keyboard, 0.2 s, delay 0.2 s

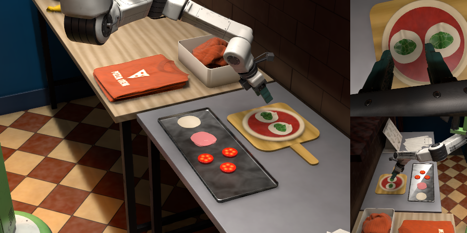R 302 1004 1804, 48 85 22, 42 0 -91, 50. Base. Camera 1128, -1 52 86, 100 1 0

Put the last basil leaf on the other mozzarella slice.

> a5 r11 s6 z44
